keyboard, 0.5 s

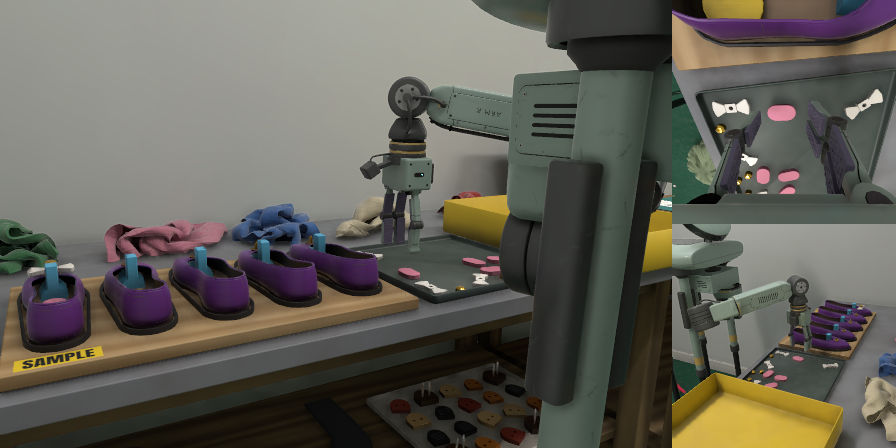R 122 223 936, -1 100 2, -39 -2 92, 59. Base. Camera 1131, 0 21 98, 100 -1 0

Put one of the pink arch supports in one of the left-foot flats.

> d9 f16 w2 k1
